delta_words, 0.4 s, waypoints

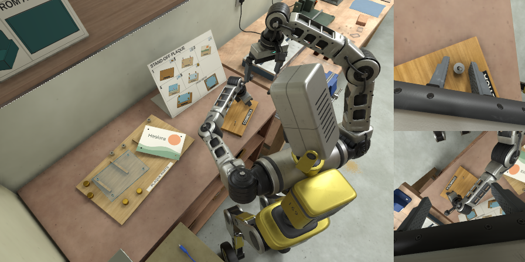R 228 595 677, 0 100 0, -93 0 -37, 110. L 266 995 913, 44 87 24, 49 0 -87, 36. Base. Camera 1030, 0 81 58, 100 0 0

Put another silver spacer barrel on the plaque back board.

R right 1 L left 1 up 16 near 1 ccw 2 B500500500
